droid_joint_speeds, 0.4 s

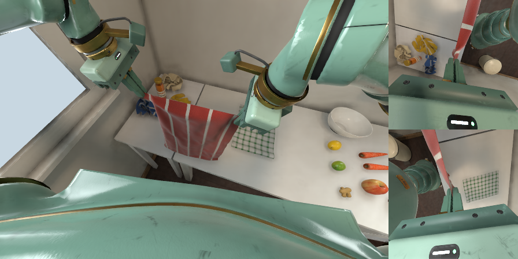R joints 86 29 -65 138 136 -133 75, 306 -79 414, 20 13 -97, 97 -20 17, 2. L joints 101 60 -79 133 134 -106 8, 350 192 432, 13 -20 -97, -97 16 -16, 2. Torso joints 420. Base. Head 8 60. Camera 107 9 685, 50 7 -87, 14 -99 0

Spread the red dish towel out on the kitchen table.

[-0.08, -0.02, 0.02, -0.15, 0.32, 0.19, -0.12, 1.00, 0.10, -0.06, -0.16, -0.03, 0.37, -0.20, 0.13, 1.00, 0.000, 0.000, 0.000, 0.000, 0.00, 0.00]
